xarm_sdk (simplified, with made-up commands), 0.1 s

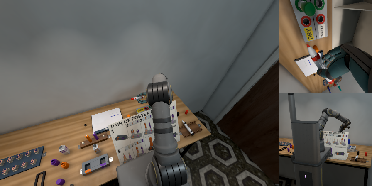R 516 -69 188, 58 70 -42, -70 16 -70, 15, tips 12 23 104, 20 50 105, 6 51 105. Base. Camera 16 127 762, 67 -27 -69, -38 -93 0
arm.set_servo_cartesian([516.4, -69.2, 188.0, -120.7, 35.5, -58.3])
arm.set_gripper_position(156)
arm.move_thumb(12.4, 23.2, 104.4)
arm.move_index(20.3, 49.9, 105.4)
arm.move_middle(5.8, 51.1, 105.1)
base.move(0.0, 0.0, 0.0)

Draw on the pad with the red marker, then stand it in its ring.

arm.set_servo_cartesian([556.8, -4.9, 169.9, -116.1, 45.2, -68.0])
arm.set_gripper_position(2)
arm.move_thumb(13.5, 34.6, 101.5)
arm.move_index(19.4, 44.8, 103.8)
arm.move_middle(5.4, 46.7, 103.1)
base.move(0.0, -0.1, 0.0)
